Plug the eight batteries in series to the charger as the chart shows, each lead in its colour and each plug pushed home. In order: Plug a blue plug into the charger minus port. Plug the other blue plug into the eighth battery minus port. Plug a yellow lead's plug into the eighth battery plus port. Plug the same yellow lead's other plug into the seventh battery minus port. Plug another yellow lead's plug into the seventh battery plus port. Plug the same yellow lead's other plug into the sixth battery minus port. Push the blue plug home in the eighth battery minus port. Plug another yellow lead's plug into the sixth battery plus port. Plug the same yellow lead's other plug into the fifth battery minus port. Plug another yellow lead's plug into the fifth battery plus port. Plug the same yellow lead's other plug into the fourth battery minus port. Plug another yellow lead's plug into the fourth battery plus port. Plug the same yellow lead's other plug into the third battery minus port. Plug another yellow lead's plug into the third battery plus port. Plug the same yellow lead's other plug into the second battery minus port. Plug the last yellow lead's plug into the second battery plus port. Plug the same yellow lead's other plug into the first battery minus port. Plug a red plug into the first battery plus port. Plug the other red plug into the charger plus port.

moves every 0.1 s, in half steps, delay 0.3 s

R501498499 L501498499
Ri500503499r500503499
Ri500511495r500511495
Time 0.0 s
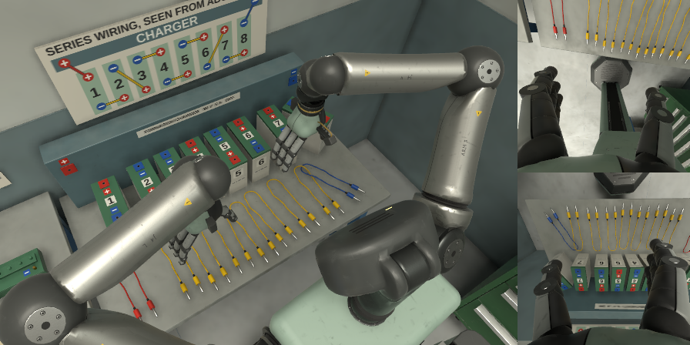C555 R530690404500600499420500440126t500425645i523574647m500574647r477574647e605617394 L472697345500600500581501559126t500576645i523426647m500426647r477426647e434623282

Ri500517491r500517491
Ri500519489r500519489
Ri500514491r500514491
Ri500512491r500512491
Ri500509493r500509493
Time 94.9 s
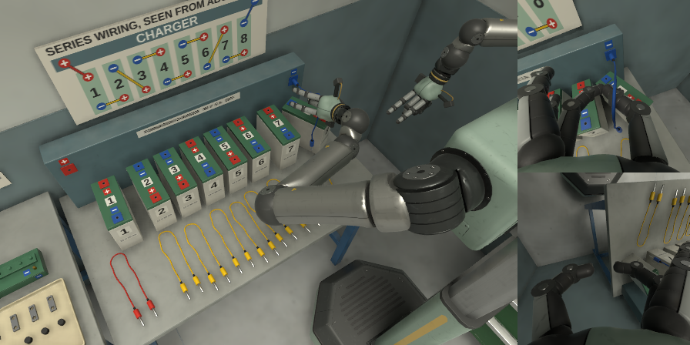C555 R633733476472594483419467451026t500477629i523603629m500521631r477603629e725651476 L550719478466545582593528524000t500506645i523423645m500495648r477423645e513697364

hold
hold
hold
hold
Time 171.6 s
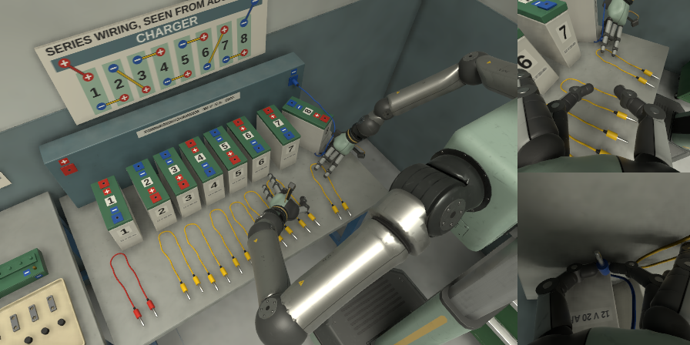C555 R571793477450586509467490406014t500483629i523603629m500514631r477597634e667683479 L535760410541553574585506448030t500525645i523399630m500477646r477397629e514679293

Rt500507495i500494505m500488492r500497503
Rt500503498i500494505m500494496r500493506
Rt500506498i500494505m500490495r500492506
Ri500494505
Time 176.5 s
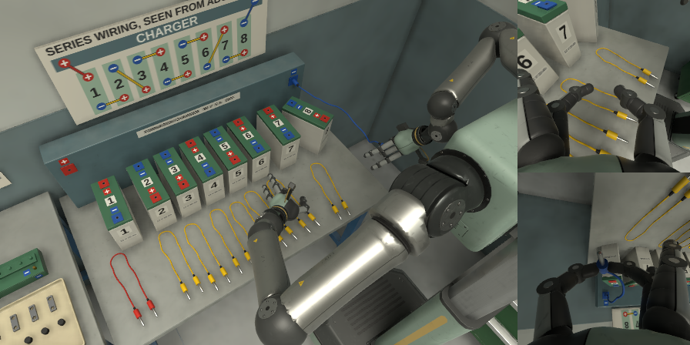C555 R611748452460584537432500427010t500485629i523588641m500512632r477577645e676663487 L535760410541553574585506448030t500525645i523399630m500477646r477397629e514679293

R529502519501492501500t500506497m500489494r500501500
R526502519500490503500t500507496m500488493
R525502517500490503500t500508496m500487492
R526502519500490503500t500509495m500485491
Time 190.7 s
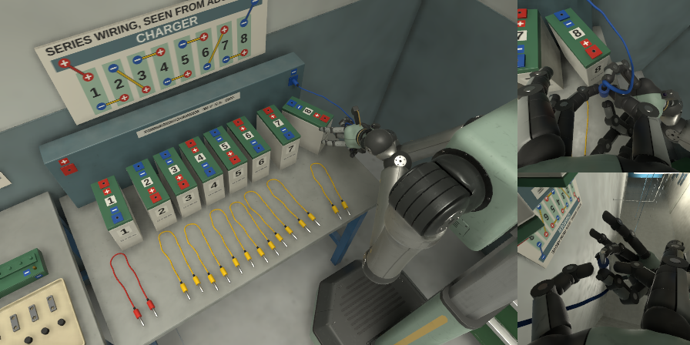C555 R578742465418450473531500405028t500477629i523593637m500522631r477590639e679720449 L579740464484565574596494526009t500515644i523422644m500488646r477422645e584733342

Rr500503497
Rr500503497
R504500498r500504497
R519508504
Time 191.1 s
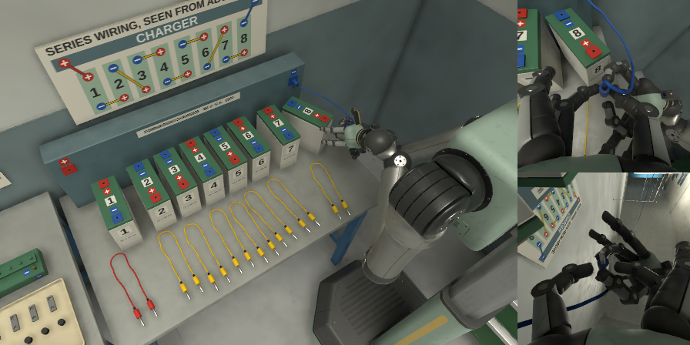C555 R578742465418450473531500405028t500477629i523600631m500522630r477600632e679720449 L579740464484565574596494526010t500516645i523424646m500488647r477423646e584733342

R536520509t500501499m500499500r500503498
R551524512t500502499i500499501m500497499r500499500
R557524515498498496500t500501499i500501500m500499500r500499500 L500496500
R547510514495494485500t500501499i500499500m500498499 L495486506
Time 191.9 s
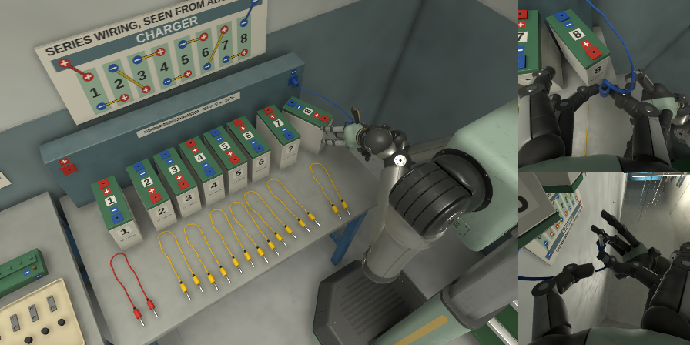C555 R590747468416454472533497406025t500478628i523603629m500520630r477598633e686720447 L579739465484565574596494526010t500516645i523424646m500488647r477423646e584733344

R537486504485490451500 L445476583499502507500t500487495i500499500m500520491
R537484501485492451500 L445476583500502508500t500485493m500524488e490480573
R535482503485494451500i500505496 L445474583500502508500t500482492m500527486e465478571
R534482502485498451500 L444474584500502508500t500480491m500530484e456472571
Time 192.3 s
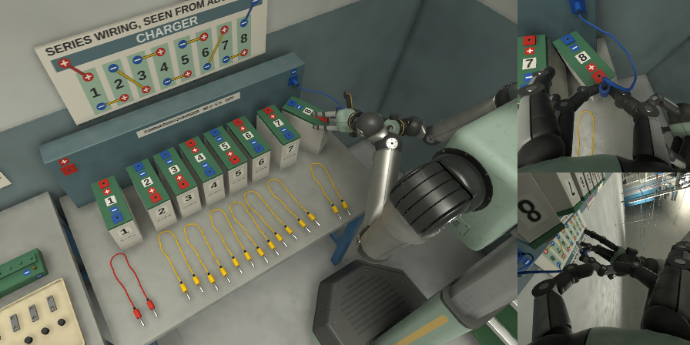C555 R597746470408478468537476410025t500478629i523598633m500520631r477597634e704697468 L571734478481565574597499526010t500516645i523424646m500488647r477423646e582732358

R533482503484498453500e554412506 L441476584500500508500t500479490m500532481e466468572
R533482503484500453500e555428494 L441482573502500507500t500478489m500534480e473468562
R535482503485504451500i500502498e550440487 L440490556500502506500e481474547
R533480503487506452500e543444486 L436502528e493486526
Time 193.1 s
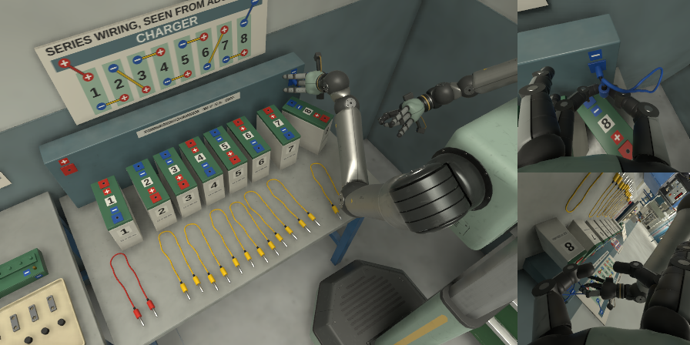C555 R612740472413535466505438422025t500478629i523601631m500520631r477596635e728660473 L546728510475564573597510524009t500515644i523423645m500488647r477423646e571721384

R531484504490516452500
R528484505491518454500 L497498497
R527484503494520454500
R528484502495522455500 L498498496
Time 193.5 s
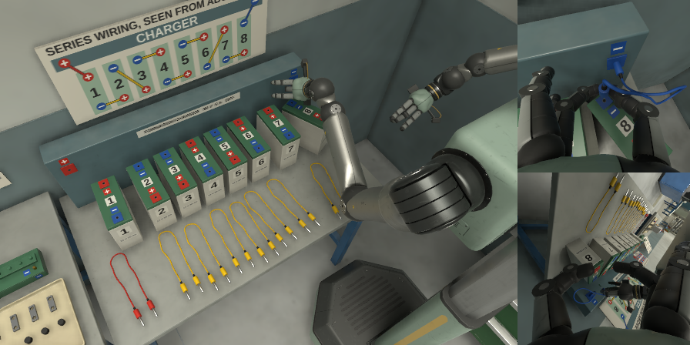C555 R619738473427560469476434429025t500478629i523601631m500520631r477596635e733651471 L537732508476563573597510524009t500515644i523423645m500488647r477423646e572723382

R527482503497522456500
R527484503498522458500
R524486503500522462500e461464524
R518490501502518469500e461470521
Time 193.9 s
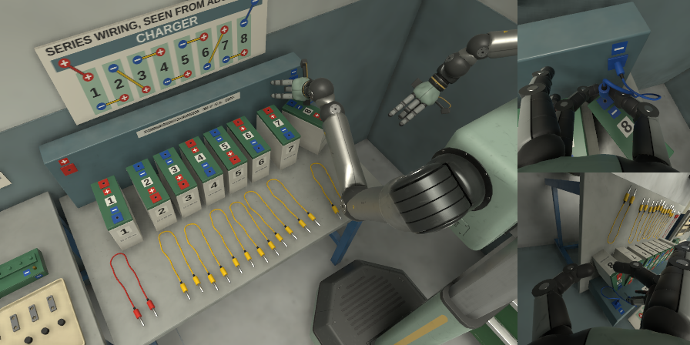C555 R626735475446581475445444438025t500478629i523600631m500520631r477596635e731646472 L537732508476563573597510524009t500515644i523423645m500488647r477423646e572723382

R513492498502514477500
R508496497502508486500
hold
R500498497
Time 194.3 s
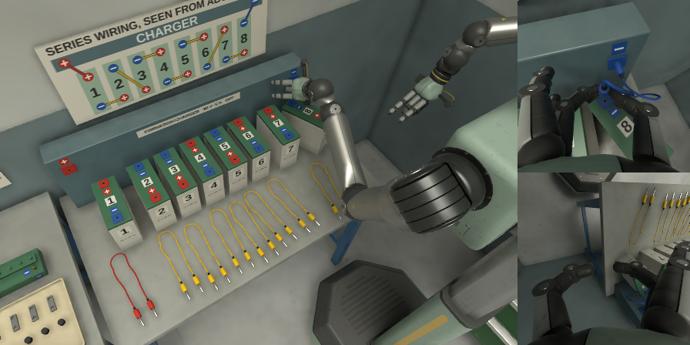C555 R632733476467592481423462449025t500478629i523600631m500520631r477596635e725639476 L537732508475563573597510524009t500515644i523423645m500488647r477423646e572723382

hold
hold
hold
hold
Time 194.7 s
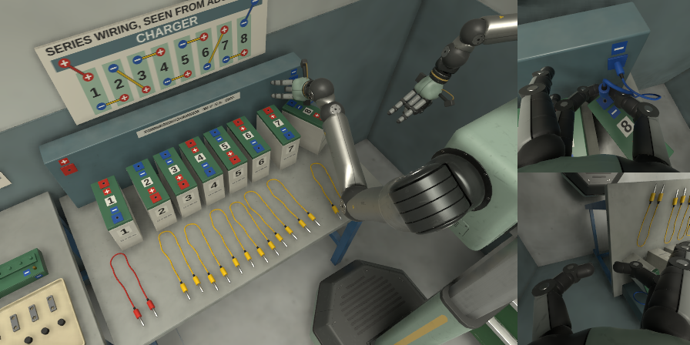C555 R634733476472594483419467451025t500478629i523600631m500520631r477596635e723638477 L537732508475563573597510524009t500515644i523423645m500488647r477423646e572723382

hold
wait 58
L504512493507500504500
L510524490513502507500
L507528490
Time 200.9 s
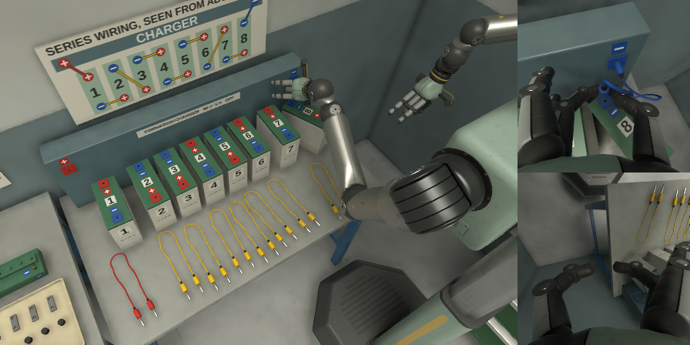C555 R633733476472594483419467451025t500478629i523600631m500520631r477596635e722638477 L537732508475563573597510524009t500515644i523423645m500488647r477423646e572723382

L503522494504500501500
L498524496
L497530497
L494532497
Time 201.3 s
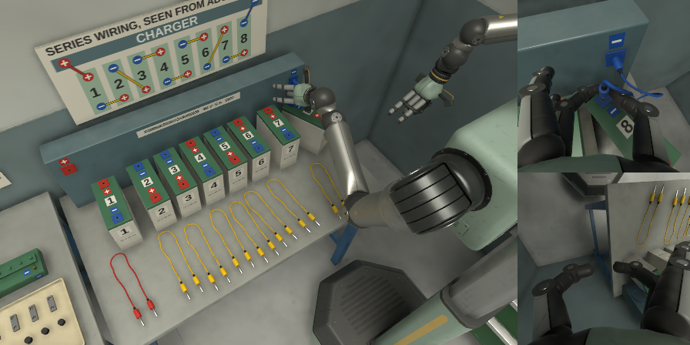C555 R633733476472594483419467451025t500478629i523600631m500520631r477596635e722638477 L538737507474558577597511524009t500515644i523423645m500488647r477423646e574725377

L496532496
L497528494
L498532493
L500526494
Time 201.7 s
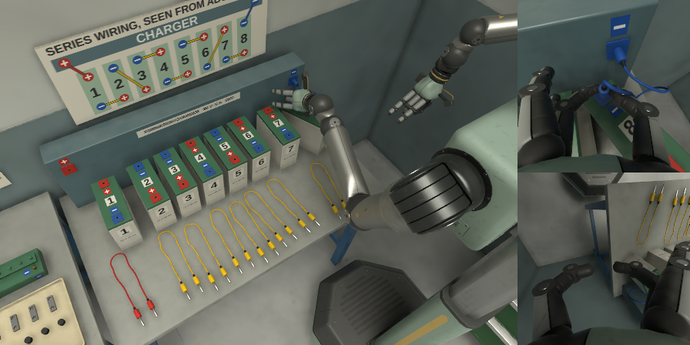C555 R633733476472594483419467451025t500478629i523600631m500520631r477596635e722638477 L537743507474558577596511524009t500515644i523423645m500488647r477423646e575726376

hold
hold
hold
L498508496t500482491i500497499m500531482r500497498
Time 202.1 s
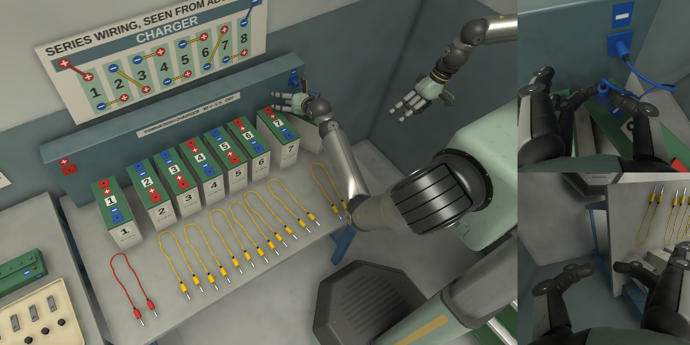C555 R634732476472594483419467451025t500478629i523600631m500520631r477596635e722638477 L537746508474556578596511524009t500514644i523423645m500488647r477423646e576726376

L500496497t500492497i500488493m500516492r500488494
Lt500505500i500486492m500497498r500482489
L501494496t500509501i500481487m500490500r500486491
L504484481t500510501i500487491m500489500r500488492e494502489
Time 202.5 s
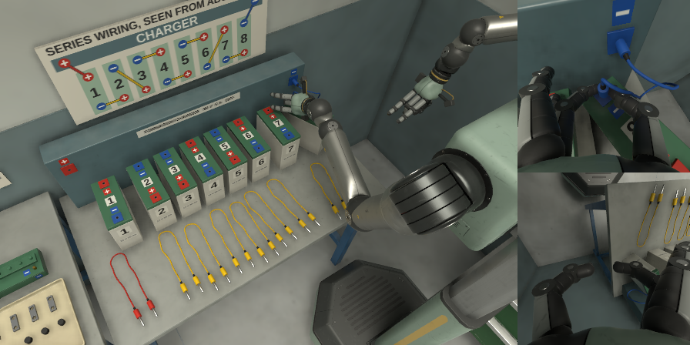C555 R633733476472594483419467451025t500478629i523600631m500520631r477596635e722638477 L537746508474557578596511524009t500514644i523422645m500488647r477422645e576726376

L510472466t500509501i500489492r500489492
L511466456t500507501i500494495m500497500
L507466452t500506501i500496497m500499500
L484466447500504500500t500505500m500498500
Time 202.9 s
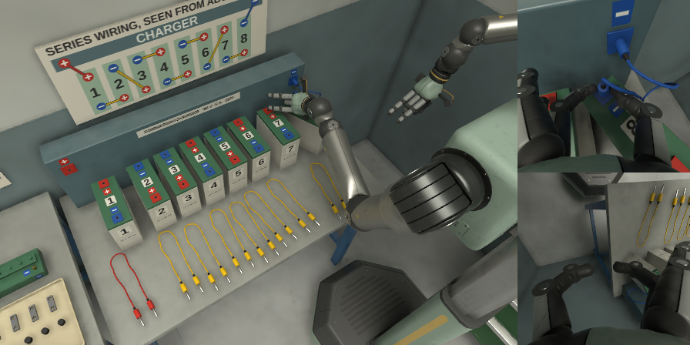C555 R633733476472594483419467451025t500478629i523600631m500520631r477596635e722638477 L537745506474558577596511524022t500520644i523404634m500481646r477406636e575726375

L461466439501508499500t500502500i500497497r500498498
L455472423501510499500t500499500i500499499
L462480405501512499500i500499499e528510464
L493494393501512499500e533512446
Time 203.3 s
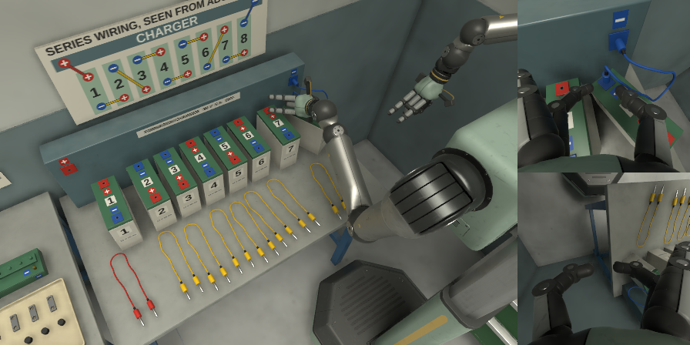C555 R634733476472594483419467451025t500478629i523600631m500520631r477596635e722638477 L536737495476558578597511522034t500528645i523398630m500476647r477399631e578730366

L524508389501512499500e540512433
L542514389503514497500e538510426
L537510398503516497500e504508428
L500492432503518497500e432506456
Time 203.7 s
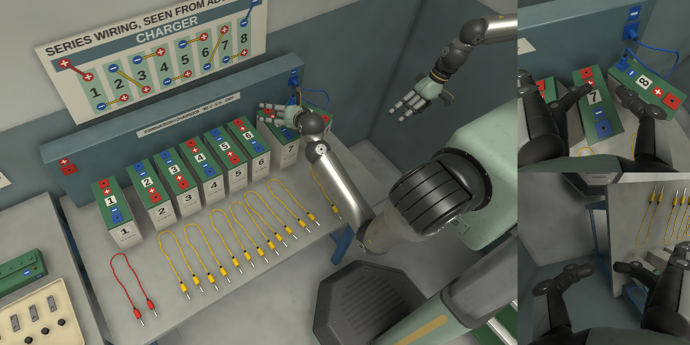C555 R633733476472594483419467451025t500478629i523600631m500520631r477596635e722638477 L531734478482557580598510515034t500527645i523399631m500475647r477399631e583732358

L459474465504522496500e371500492
L429462506503520494500e332486516
L415456539503516494500e318468525
L416452553503514497500e337452529
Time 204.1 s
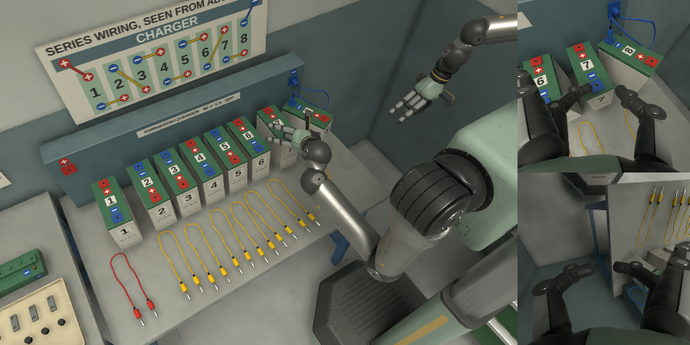C555 R634732476472594483419467451025t500478629i523600631m500520631r477596635e722638477 L537734457490555583599510506034t500526645i523399630m500475647r477399631e583733343

L425456548503510497500e372448529
L441464538504508498500e413458529
L460476526
L479484514
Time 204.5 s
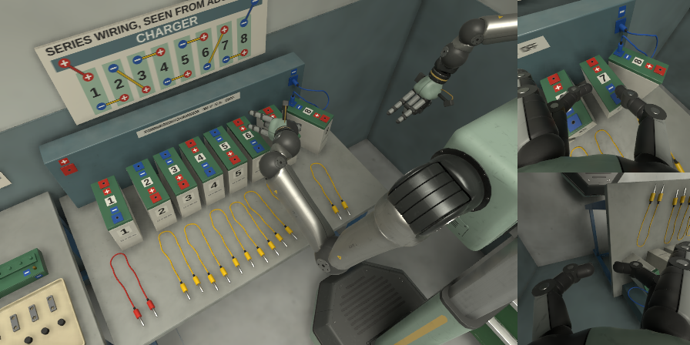C555 R633732476472595483419467451025t500478629i523600631m500520631r477596635e722638477 L518725465502554584599507493034t500526645i523399630m500475647r477399631e543725349

L493492505500502500500
hold
hold
hold
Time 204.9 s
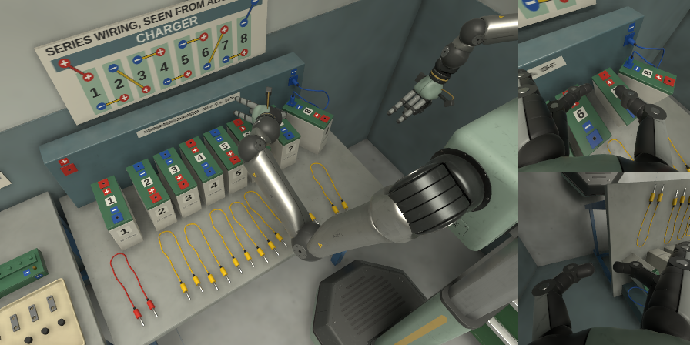C555 R633732476472595483419467451025t500478629i523600631m500520631r477596635e723638477 L511721470505552585599507490034t500526645i523399630m500475647r477399631e537721353

hold
L501500499
hold
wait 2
B498502500
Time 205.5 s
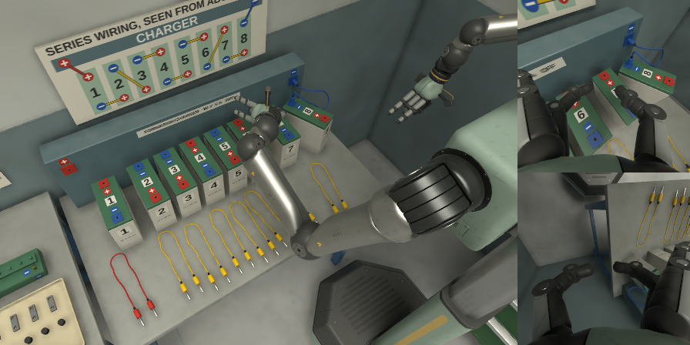C555 R633732476472595483419467451025t500478629i523600631m500520631r477596635e723638477 L511721470506553585599507489034t500526645i523399630m500475647r477399631e536721353

B491510500
L501498496 B481522499
B473533499
B468538499
B469537500
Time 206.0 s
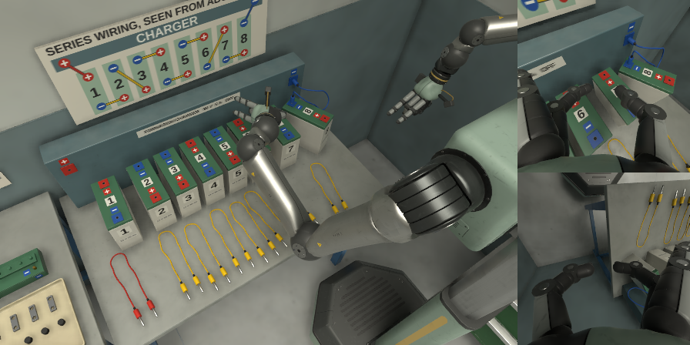C555 R633733475472594483419467451025t500478629i523600631m500520631r477596635e722638475 L511722469506553585599507489034t500526645i523399630m500475647r477399631e536721351

B475529500
L505500510 B487517499
hold
hold
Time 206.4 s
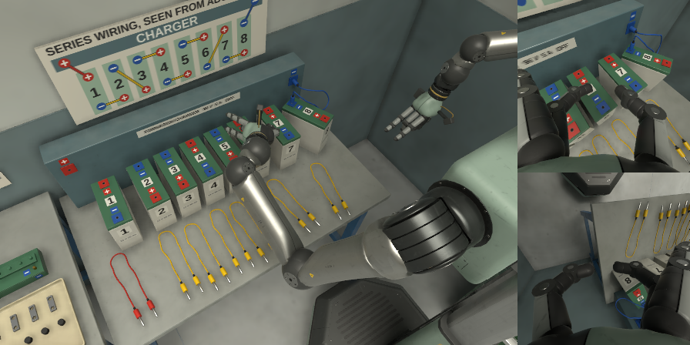C555 R626732454472595484419468451025t500478629i523600631m500520631r477596635e716638456 L504721449506552585599507489034t500526645i523399630m500475647r477399631e529721332

hold
hold
hold
hold
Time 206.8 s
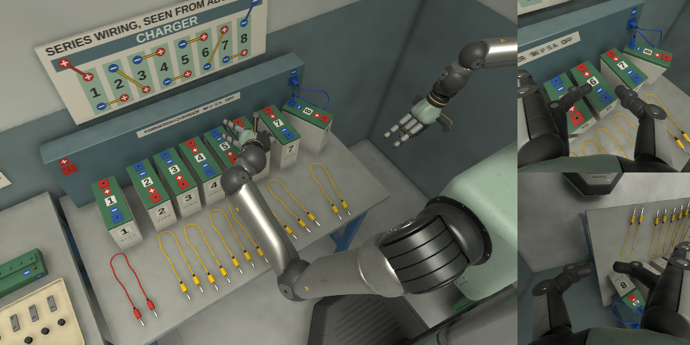C555 R625733451472595483419467452025t500478629i523600631m500520631r477596635e714638451 L503722446506553585599507489034t500526645i523399630m500475647r477399631e527721328

hold
hold
hold
hold
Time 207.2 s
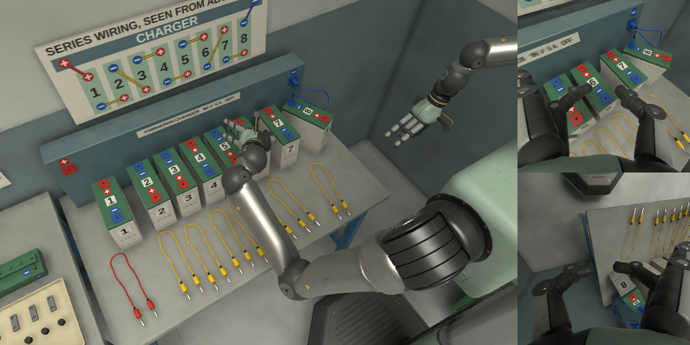C555 R625732450472595483419467451025t500478629i523600631m500520631r477596635e714638451 L503721445506552585599507489034t500526645i523399630m500475647r477399631e527721328

R487510485501502499500
R472526474503504497500
R453544465503506497500
R442554457503508497500
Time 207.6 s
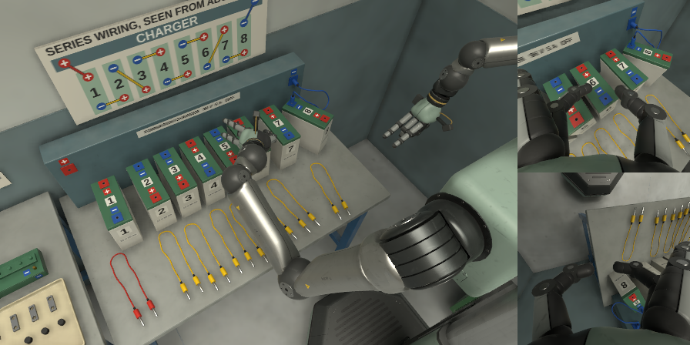C555 R625733451472594483419467452025t500478629i523600631m500520631r477596635e714638451 L503721446506553585599507489034t500526645i523399630m500475647r477399631e527721328

R433562449504510496500
R429566445504512496500e388530533
R427568443504512496500
R428568442504510496500
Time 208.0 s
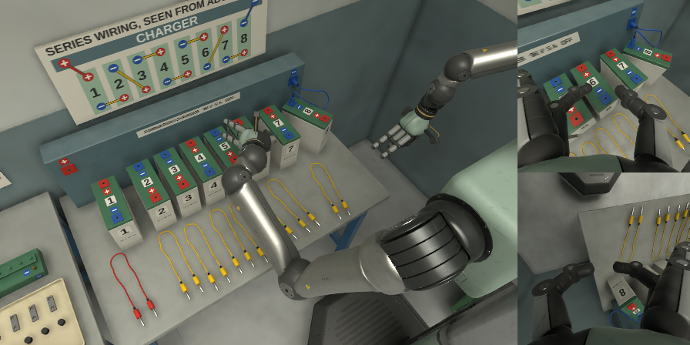C555 R616742444474595486416470455025t500478629i523600631m500520631r477596635e702641457 L503721445506553585599507489034t500526645i523399630m500475647r477399631e527721328

R430568443504510496500
R429568445504512496500
R430568446504512496500e385554483
R434570447506510497500
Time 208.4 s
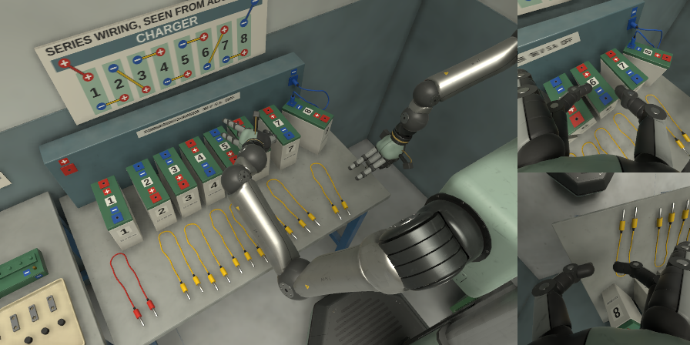C555 R600757432477597490411475461025t500478629i523600631m500520631r477596635e678650462 L502721445506553585599507489034t500526645i523399630m500475647r477399631e527721328

R455570464504506498500
R477572478
R494560495
R501544499e493526490
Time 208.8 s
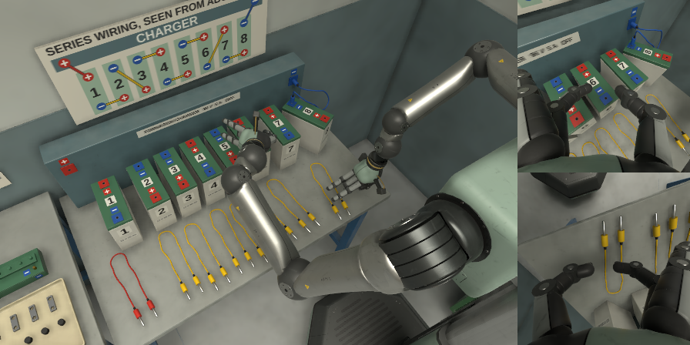C555 R584774420481598495407480469025t500478629i523600631m500520631r477596635e650665458 L502721445506553585599507489034t500526645i523399630m500475647r477399631e527721328

R503520500
hold
R503500500
hold
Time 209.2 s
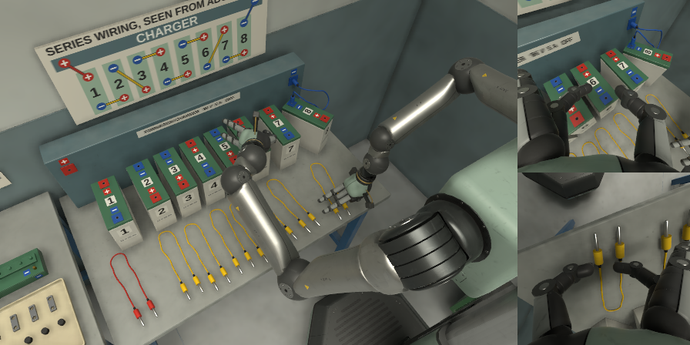C555 R582785418481598496407481469025t500478629i523600631m500520631r477596635e647671455 L502721445506553585599507489034t500526645i523399630m500475647r477399631e527721328

R503502500
R503514500499498499500
R506530500496496499500
R506534500
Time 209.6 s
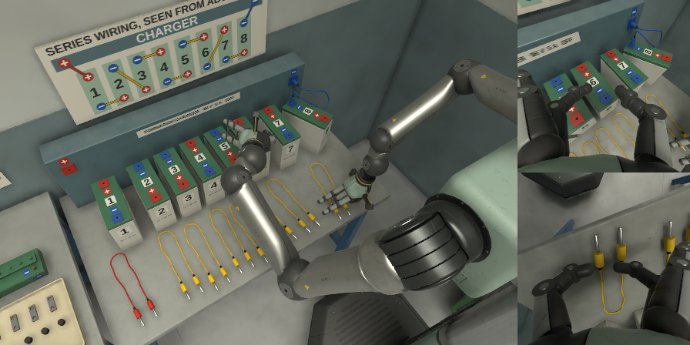C555 R582786418481598496407480469025t500478629i523600631m500520631r477596635e647672455 L502721445506553585599507489034t500526645i523399630m500475647r477399631e527721328

R504530501
R501516499
hold
Rt500499501
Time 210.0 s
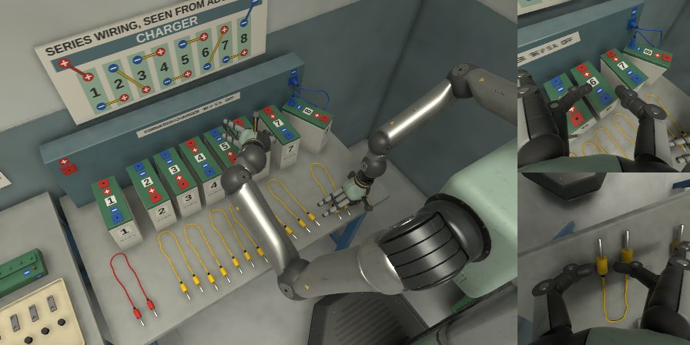C555 R583792418482598493407481468025t500478629i523600631m500520631r477596635e647675454 L502721445506553585599507489034t500526645i523399630m500475647r477399631e527721328

hold
hold
R501500499
R501498499t500501501i500502498m500498500r500507494
Rt500504501m500495500
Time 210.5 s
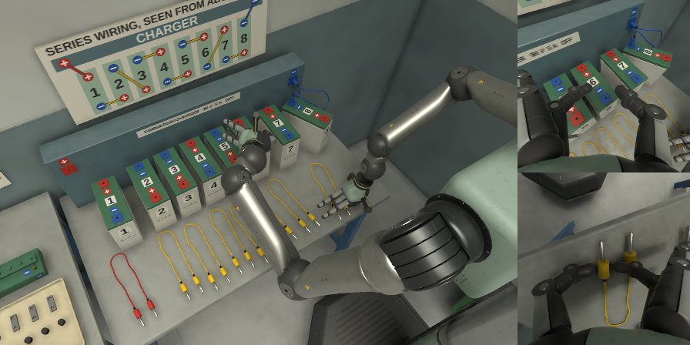C555 R583793418482598494407481468024t500478628i523600631m500520631r477596635e647676454 L502721445506553585599507489034t500526645i523399630m500475647r477399631e527721328

Rm500495500
Rt500504501m500495500
Rt500503500m500495500
Rt500503500m500495500
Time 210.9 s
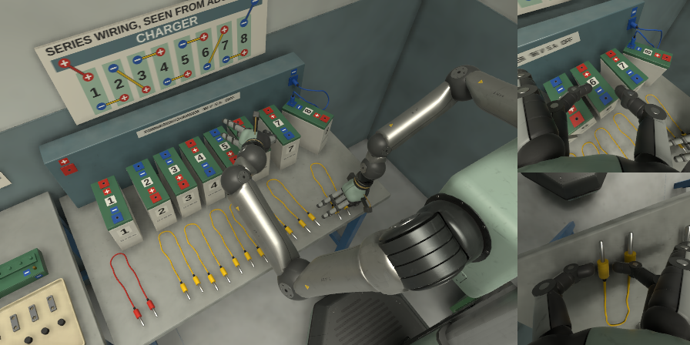C555 R582793418482598493407480468020t500480629i523600632m500518631r477599632e647676454 L502721445506553585599507489034t500526645i523399630m500475647r477399631e527721328

Rt500503500m500495500
Rt500500499m500497498
Rt500504497i500500499m500492495r500499500
Rt500507495i500497502m500487491r500496503
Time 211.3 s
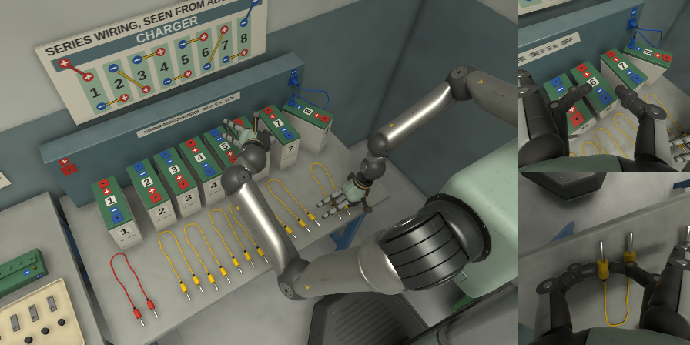C555 R582793418481598493407480468013t500483629i523600632m500513631r477600631e647676454 L502721445506553585599507489034t500526645i523399630m500475647r477399631e527721328

Rt500508495i500494504m500486492r500494505
Rt500509495i500495504m500486492r500495504
Ri500497502r500496503
Ri500499501
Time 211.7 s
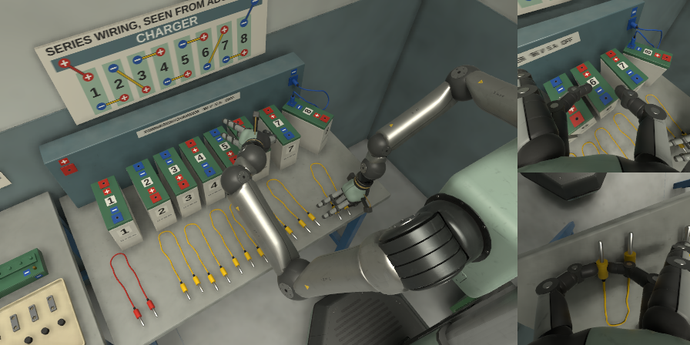C555 R582793418481598493407480468010t500484628i523597634m500511630r477597634e647676454 L502721445506553585599507489034t500526645i523399630m500475647r477399631e527721328

Ri500499501r500497502
Ri500498501
R501494499
R501476499i500499500r500499501
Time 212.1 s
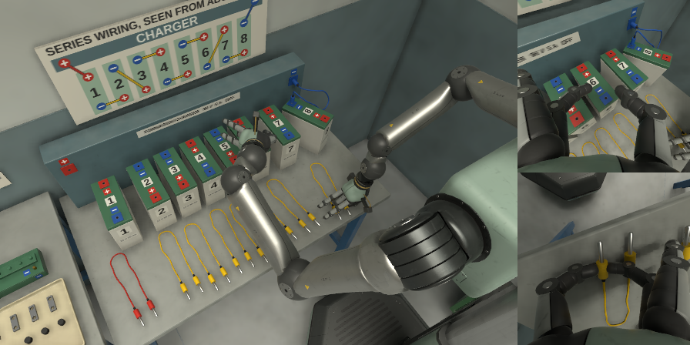C555 R582793418481598493407480468009t500484628i523590639m500511630r477591638e647676454 L502721445506553585599507489034t500526645i523399630m500475647r477399631e527721328

R503456500e500468511 L506500497
R501440501 L519510491
R501432499499498501500 L536524484500502500500
R501418499497496506500 L554540477
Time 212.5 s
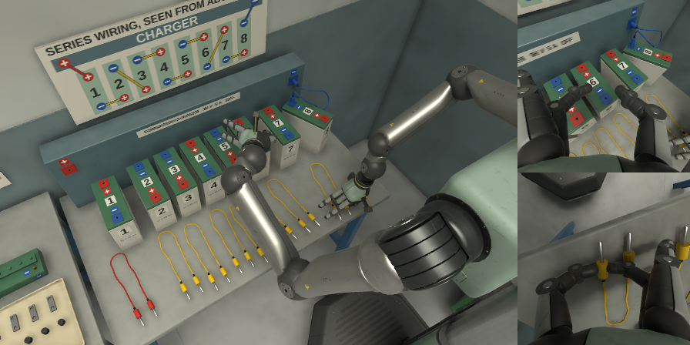C555 R582791418481598493407480468009t500484628i523584643m500511630r477589640e648675454 L502721445506553585599507489034t500526645i523399630m500475647r477399631e527721328

R503406500495494509500e535444521 L567548472500502500500
R503396500493492510500e540436521 L575554469500502500500
R501394499492490512500e545438517 L572552469501502501500
R500390500493490513500e550438514 L572556469500504500500
